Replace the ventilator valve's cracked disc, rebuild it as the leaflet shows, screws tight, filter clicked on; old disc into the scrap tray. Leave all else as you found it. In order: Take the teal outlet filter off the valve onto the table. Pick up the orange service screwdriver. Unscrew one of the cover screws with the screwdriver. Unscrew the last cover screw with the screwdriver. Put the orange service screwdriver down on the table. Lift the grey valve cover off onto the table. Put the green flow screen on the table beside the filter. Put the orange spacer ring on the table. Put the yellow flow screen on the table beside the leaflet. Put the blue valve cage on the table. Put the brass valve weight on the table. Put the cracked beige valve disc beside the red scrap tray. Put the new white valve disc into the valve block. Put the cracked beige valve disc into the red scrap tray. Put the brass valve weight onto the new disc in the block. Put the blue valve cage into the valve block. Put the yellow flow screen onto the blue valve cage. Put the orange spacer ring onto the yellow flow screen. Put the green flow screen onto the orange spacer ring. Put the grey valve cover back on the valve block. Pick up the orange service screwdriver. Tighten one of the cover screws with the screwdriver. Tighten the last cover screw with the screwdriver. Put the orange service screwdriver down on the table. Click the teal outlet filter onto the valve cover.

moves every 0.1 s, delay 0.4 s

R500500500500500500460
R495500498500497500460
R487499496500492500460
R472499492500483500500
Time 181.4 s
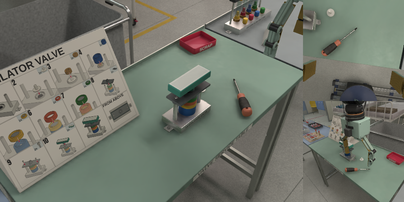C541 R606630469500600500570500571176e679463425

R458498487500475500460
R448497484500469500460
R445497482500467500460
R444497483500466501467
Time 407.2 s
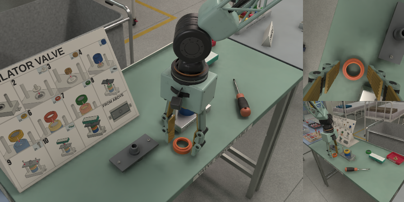C541 R526676411500600500418500558068e616515399

R500500500500500500490
R500500500500500500490
hold
hold
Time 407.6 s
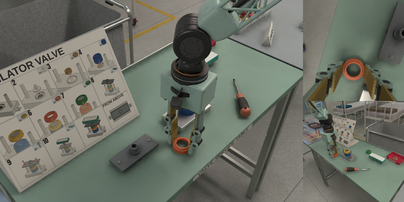C541 R526675411500600500418500558054e616515399

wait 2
R500493500
R500483501
R501467506500501500500
R502457511500502499500
R503450517500503499500
R504451522500503499500
R506461532500505499500
R508473542500506499500
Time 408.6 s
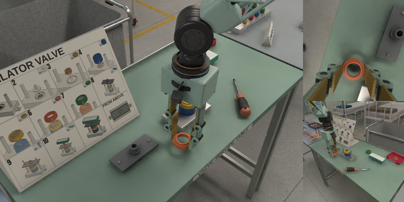C541 R527667413499600500419499558054e621508400

R508489549499507499500
R509501550500507499500
R507514541500506500500
R506520529501505500500
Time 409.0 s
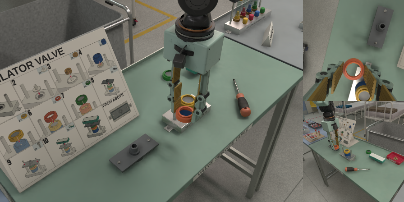C541 R528648423499600500422499563054e628500406

R503519517
R501514508502501500500
R501507503
hold
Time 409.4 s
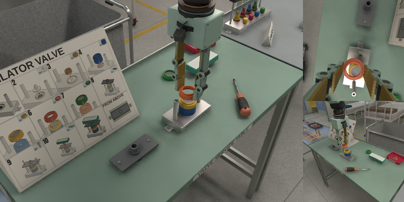C541 R532649442500600498428501570054e628503416

R500500500
hold
hold
hold
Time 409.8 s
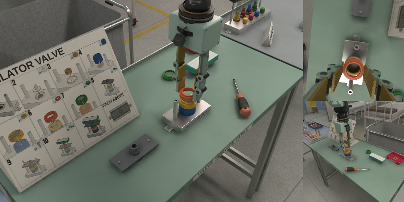C541 R532655445500600500429500571054e627505417

R500504499
R500509499
R500512499
R500510500
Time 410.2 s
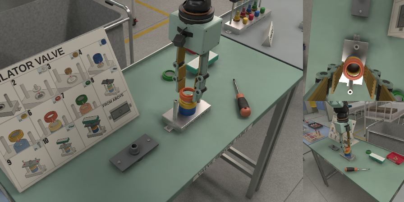C541 R532654445500600500429500571054e627505417

hold
R500501500
hold
hold
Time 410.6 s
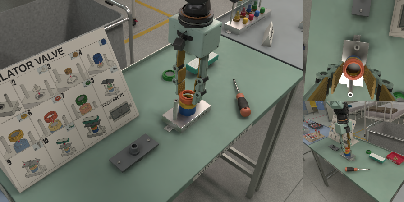C541 R532658445500600500429500571054e625507418

R500501500500500500520
hold
hold
hold
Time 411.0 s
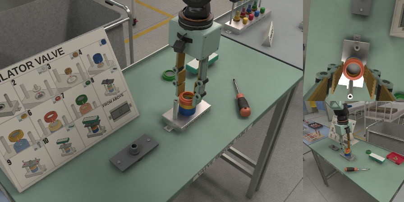C541 R532659445500600500429500571054e625507418

hold
hold
hold
hold
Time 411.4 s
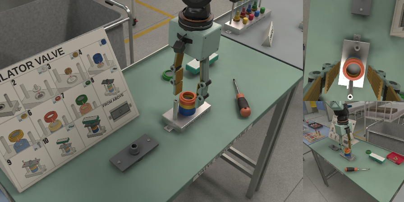C541 R532659445500600500429500571074e625507418

R500492500
R500484501
R498476508
R496475518
R493480533
R491486545
R489499552
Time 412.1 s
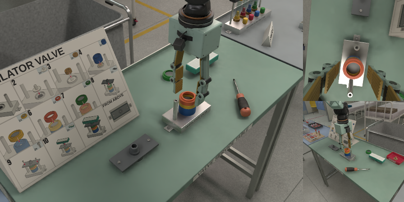C541 R532654445500600500429500571074e627505417

R489511552
R490521550
R490528548
R490531546
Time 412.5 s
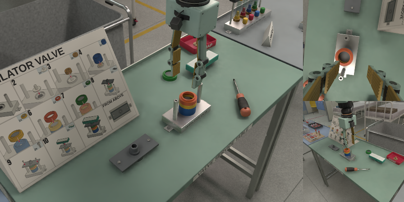C541 R529647459500600500429500571074e627509426

R490531545
R491529542
R493524535
R495517525
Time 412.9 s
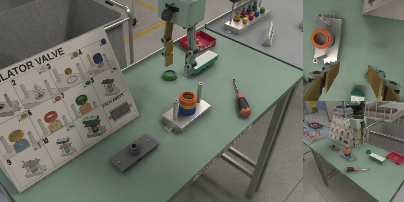C541 R525655479501600499429502571074e622524439

R497511516
R498505507
hold
hold
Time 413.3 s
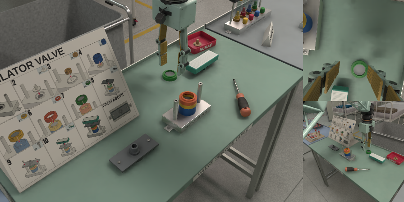C541 R521665495501600499429502571074e619538448

R500500500
hold
hold
R500504500
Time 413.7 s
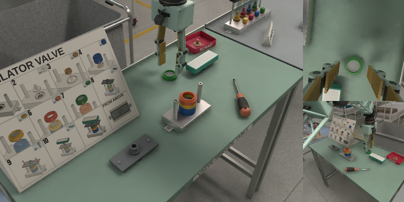C541 R521667498500600500429500571074e618539448

R500509500
R500516500
R500519500
R500516500
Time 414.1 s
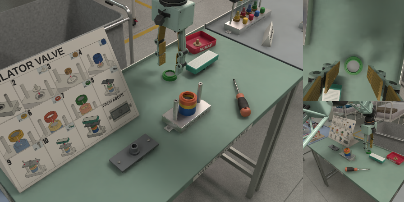C541 R521668498500600500429500571074e618539448

R500510500
R501503500
hold
R500500500
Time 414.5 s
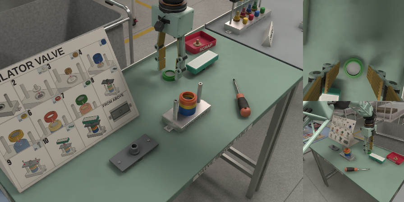C541 R521675498500600500429500571074e617543449

R499499500500500500460
R499500500500500500460
R500500500500500500460
R500500500500500500460
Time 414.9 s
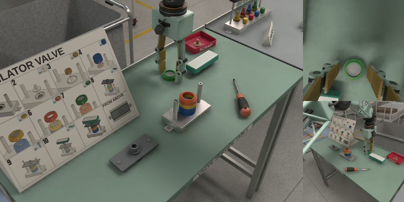C541 R521675498500600500429500571074e617543449

R500500500500500500460
R500501500500500500490
R500500500500500500490
R500500500500500500490
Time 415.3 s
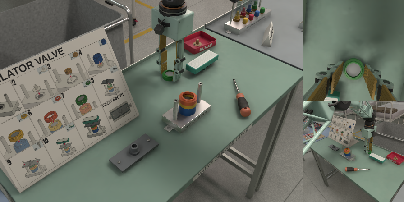C541 R521675498500600500429500571055e617543449

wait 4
R500494499
R501486497
R503475487
R505470476500499500500
R507469464500498499500
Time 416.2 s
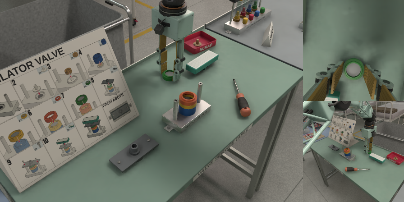C541 R521675498500600500429500571055e617543449

R509470459500498499500
R509471456499498499500
R509470456499498499500
R509471456498498498500
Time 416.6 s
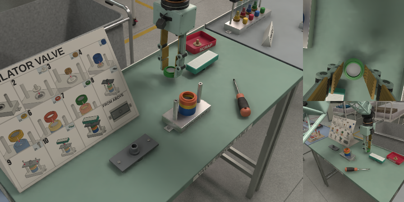C541 R522666491499600501429499570055e621530443

R509473455498498498500
R509482453499498498500
R510492451499498498500
R509503456499498499500
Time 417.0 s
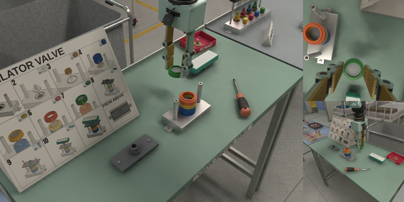C541 R526653473498600501427498568055e625513431

R508509464499498499500
R505511476
R502510486
R501504495
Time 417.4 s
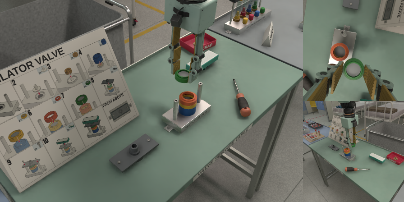C541 R530647454499600501425499566055e629504420

hold
hold
R500500500
R500501499
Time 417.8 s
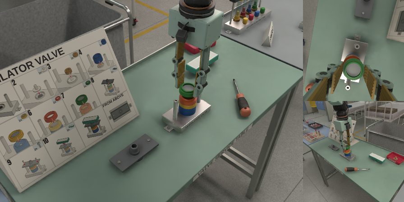C541 R532651445500600501424499565055e628503417

R500505499
R500509500
R500511500
R500510500
